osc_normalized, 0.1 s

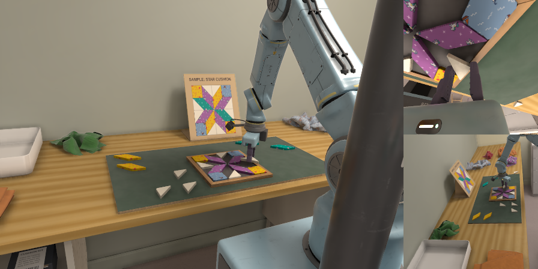R 527 -83 44, 0 0 -100, 71 -70 0, 30. Base. Camera -214 424 405, 87 -37 -32, -38 -92 4

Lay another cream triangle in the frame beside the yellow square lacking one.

[-0.009, 0.003, -0.007, 0.000, 0.000, 0.000, 0.22, 0.000, 0.000, 0.000]
